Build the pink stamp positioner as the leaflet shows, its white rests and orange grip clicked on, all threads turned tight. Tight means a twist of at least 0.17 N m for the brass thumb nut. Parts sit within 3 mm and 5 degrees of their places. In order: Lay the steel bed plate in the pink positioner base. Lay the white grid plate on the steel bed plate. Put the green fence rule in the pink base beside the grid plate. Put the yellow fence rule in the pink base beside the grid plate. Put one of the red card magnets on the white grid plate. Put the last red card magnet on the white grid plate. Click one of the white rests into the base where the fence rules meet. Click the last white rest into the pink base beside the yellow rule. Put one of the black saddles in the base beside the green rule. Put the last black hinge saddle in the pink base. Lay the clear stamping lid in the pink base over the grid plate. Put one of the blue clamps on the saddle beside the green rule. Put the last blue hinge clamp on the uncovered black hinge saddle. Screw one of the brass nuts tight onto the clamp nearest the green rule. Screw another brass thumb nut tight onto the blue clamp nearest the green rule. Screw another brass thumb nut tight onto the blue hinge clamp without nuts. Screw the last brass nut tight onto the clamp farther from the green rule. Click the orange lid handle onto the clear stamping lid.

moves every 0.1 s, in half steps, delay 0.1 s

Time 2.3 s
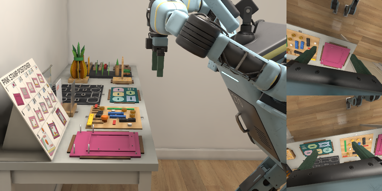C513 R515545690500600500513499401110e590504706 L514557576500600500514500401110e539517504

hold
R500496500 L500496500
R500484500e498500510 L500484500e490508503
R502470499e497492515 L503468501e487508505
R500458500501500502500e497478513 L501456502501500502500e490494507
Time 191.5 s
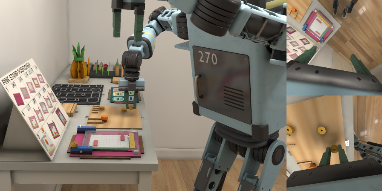C513 R489610640501600500599499517024e521515700 L490522519500600500556500417110e544499476

R473486402498426501500
R473488399498424501500
R474490401498424501500
R473490399500424500500
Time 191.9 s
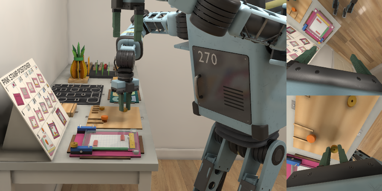C513 R483607619501600500574500567024e499519690 L489522519500600500556500417110e544499476

R472492400500424500500e410506416
R471492398498424501500
R472492400498426501500
R474494401499424498500
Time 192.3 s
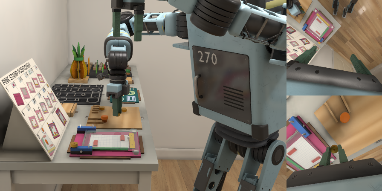C513 R477605597501600500525500597024e480521671 L489522519500600500556500417110e544499476

R472492400498424501500
R472492400498424501500
R473494399498424501500e462492398
R473496399498424501500
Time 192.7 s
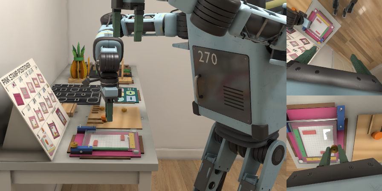C513 R472603575501600500468501595024e468522650 L489522519500600500556500417110e544499476

R471496398498422501500
R472496400498424501500
R474498401498434501500
R475502403498444501500
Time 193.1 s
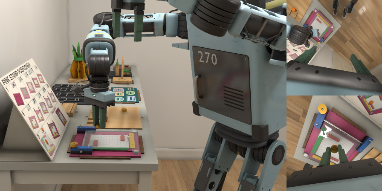C513 R466603552502600499422502563024e462521628 L489522519500600500556500417110e544499476

R477506415498460501500
R484510434498474501500e507506434
R489514456
R494512476501496502500
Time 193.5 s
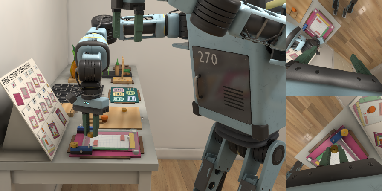C513 R462604535502600498408502540024e463523610 L489522519500600500556500417110e544499476

R497512490
R496506497
R500504500
hold
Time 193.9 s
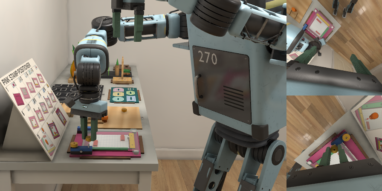C513 R461606533501600499408502539024e464524606 L489522519500600500556500417110e544499476

hold
hold
hold
R498502501500492500500
R498506501500484500500
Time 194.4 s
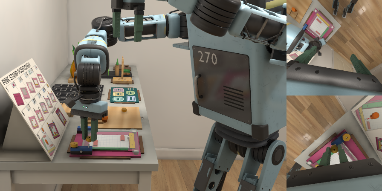C513 R461607533501600499408502539024e464524606 L489522519500600500556500417110e544499476

R498512501500480500500
R498514501500478500500
R500516500498484501500
R500516500
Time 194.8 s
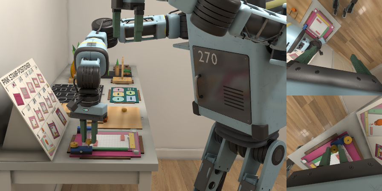C513 R461609533501600499403501524024e464526606 L489522519500600500556500417110e544499476

R501514502500498500500
R500510500502508499500
R500506500500550500500
R501506502500592500500e500502500
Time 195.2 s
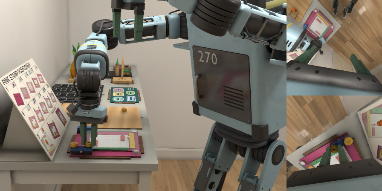C513 R461611533501600499405501530023e464527606 L490522519499600500556500417110e544499476

R501504502499612498504
R501504502501618497500
R502504504501620497500e500504500
R502504504500620500500
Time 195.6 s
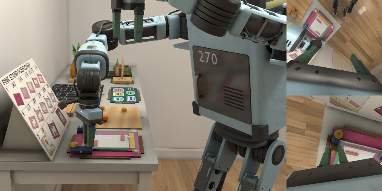C513 R461611533501600499458502591022e464528606 L490522519500600500556500417110e544499476

R502504504500618500500
R502504504501620497500e501506502
R504504503499620498500
R504504503499620498500
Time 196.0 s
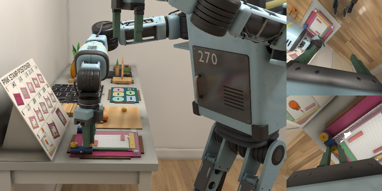C513 R461611533501600499543501590022e464529606 L490522519500600500556500417110e544499476

R504504503499620498500e501506502
R504504503501620497500
R504504503501620497500
R504504503499620498500e499506503
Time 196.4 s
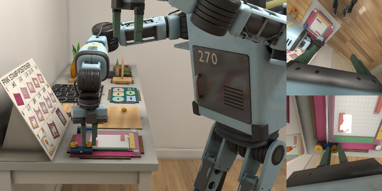C513 R461611533500600499597500523022e464530607 L490522519500600500556500417110e545499476

R505504502499620498500
R505504502499620498500
R504504500499618498500e501508502
R504504500498620496500
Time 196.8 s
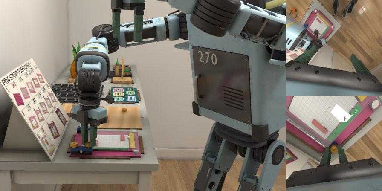C513 R461611533500600499579499439022e464532607 L489522519500600500556500417110e544499476

R504504500498620496500e501508502
R504504500498620496500
R504504500499618498500
R504504500499620498500e503508501
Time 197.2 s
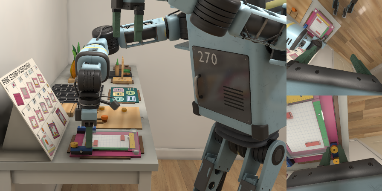C513 R461612533500600499502499400022e465533608 L489522519500600500556500417110e544499476

R503504501498620496500
R502504499498620496500
R502504499499620498500e501510502
R502504499499612498500
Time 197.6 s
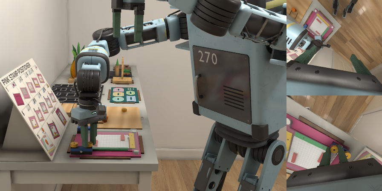C513 R461612533501600499424500435022e465535608 L490522519500600500556500417110e545499476

R503504501499570498500
R503502501500526500500
hold
hold
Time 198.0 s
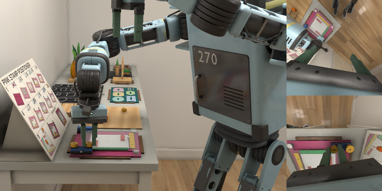C513 R461612533501600499404500472022e465536608 L489522519500600500556500417110e544499476

R503504501500500500510
R503504501500500500508
hold
hold
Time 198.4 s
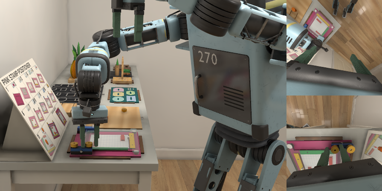C513 R461612533501600499404500472030e465536608 L490522519500600500556500417110e544499476

R500498500500494500500
R500500500500454500500
R498500501500410500500e498488496
R498500501500390500500
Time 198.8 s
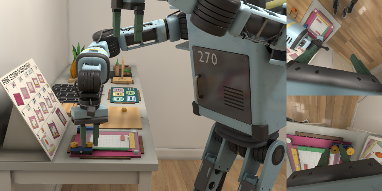C513 R461612533501600499413500450030e465536608 L490522519499600500556500417110e544499476

R500500500500386500500
R503502501500386500500e498492496
R500500500500384500500
R498498501501386502500
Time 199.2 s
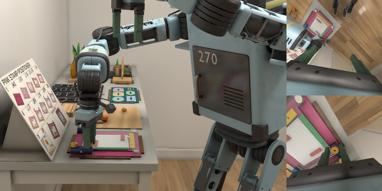C513 R461612533501600499481499402030e465534608 L489522519500600500556500417110e544499476

R501502502501388502500e498492496
R500502500500386500500
R500500500500384500500
R500498500500386500500e498490496
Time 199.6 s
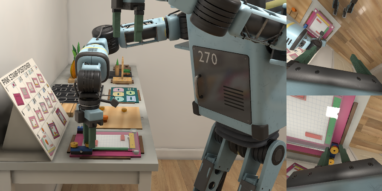C513 R461612534501600499562498422030e465532607 L490522519500600500556500417110e544499476

R500500500501388502500
R500500500501388502500
R500500500500386500500
R500500500500386500500e500492496
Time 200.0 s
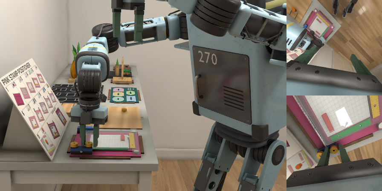C513 R461612534501600499600499495030e464531607 L490522519500600500556500417110e544499476

R500502500500386500500
R500500500501386502500
R500500500501386502500e498494496
R500500500500386500500
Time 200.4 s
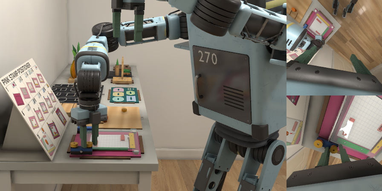C513 R461612534501600499569500572030e464530607 L490522519500600500556500417110e545499476

R500500500500386500500
R500500500500386500500e501492497
R500500500500394500494
R500500500500434500500
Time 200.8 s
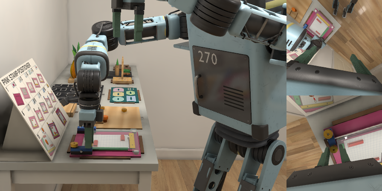C513 R461612534501600499491501600030e464529606 L490522519499600500556500417110e544499476

R501502502500476500494
hold
R500500500500508500500
R500500500500548500500
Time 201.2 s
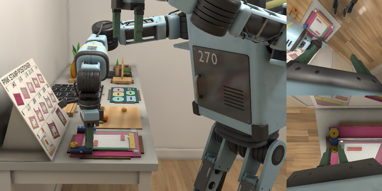C513 R461612533501600499472501596023e464528606 L489522519500600500556500417110e545499476

R500500500500592500494e498500501
R498500501500610500500
R499500503500612500500
R499500503500614500500e501502502
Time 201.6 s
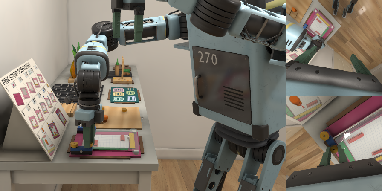C513 R461612533501600499537501593022e464529606 L490522519500600500556500417110e544499476

R499500503500614500500
R499500503500614500500
R500500504499616498500e500504504
R502500504499616498500
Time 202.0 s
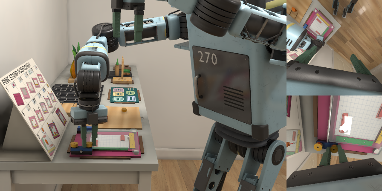C513 R461612533501600499595500533022e464530606 L489522519500600500556500417110e544499476

R502500504502614499500
R502500504501614497500e499504503
R503500505499614498500
R504500504499614498500
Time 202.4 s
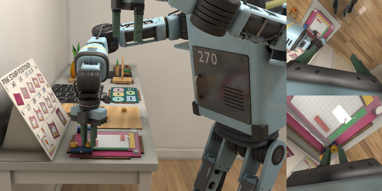C513 R461612533500600499586499450022e464531607 L489522519500600500556500417110e544499476

R504500504501614497500e501506502
R504500503501614497500
R505500502501614497500
R505500502499614498500e502506504
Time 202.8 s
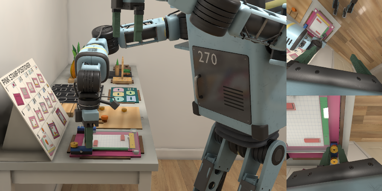C513 R460612533500600499519499402022e465533607 L489522519500600500556500417110e544499476

R505500502498614496500
R505500502498614496500
R504500500499614498500e502508504
R504500500499614498500
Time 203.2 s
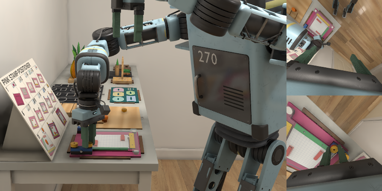C513 R460612534500600499438500422022e465535608 L489522519500600500556500417110e544499476

R504500500499604498500
R504498500499566498500
R504498500499524498500
hold
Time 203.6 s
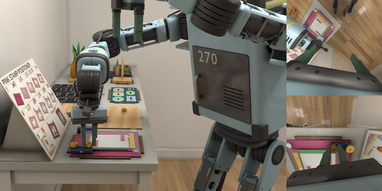C513 R461612534500600499404500472022e466536608 L489522519500600500556500417110e544499476

hold
R504498498499498498510
R504498498499498498508
hold
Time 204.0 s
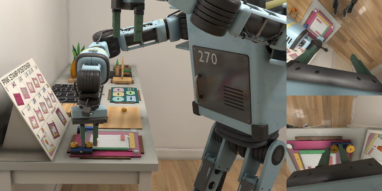C513 R461612534501600499404501472032e466537608 L489522519500600500556500417110e545499476

R500502500500500500500
R500502500500492500500e497492499
R500500500500452500500e497490499
R500498500500410500500
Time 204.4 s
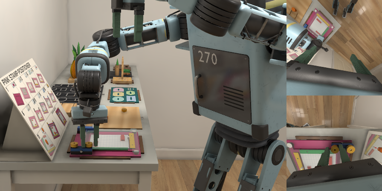C513 R461612534501600499406501465030e465536608 L489522519500600500556500417110e544499476

R500500500500390500500
R500500500500386500500e499488498
R500500500500386500500
R500500500500386500500
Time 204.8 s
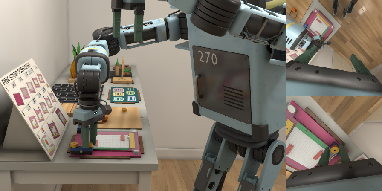C513 R461612533501600499461500408030e465534608 L490522519500600500556500417110e544499476

R500502500500386500500e497492499
R498498501498386501500
R500498500500386500500
R500500500501388502500e500490496
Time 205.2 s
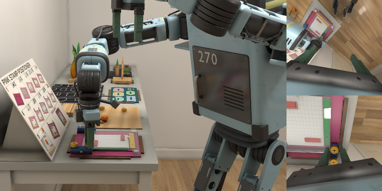C513 R461612534501600499544498410030e465533608 L489522519500600500556500417110e544499476

R500500500501386502500
R500500500500386500500
R500502500500386500500e498494496
R500500500500386500500
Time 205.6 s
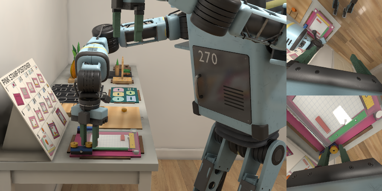C513 R461612534501600499597499474030e465531607 L490522519500600500556500417110e545499476

R500498500500386500500
R500500500501386502500e499492498
R500500500501388502500
R500500500500386500500
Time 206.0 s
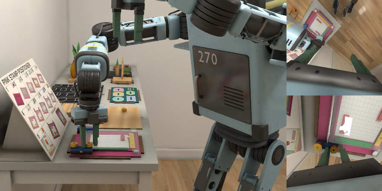C513 R461612534501600499583500556030e464530607 L490522519500600500556500417110e544499476

R500500500500386500500e499492498
R500500500500386500500
R499498498500386500500
R500500500500396500494
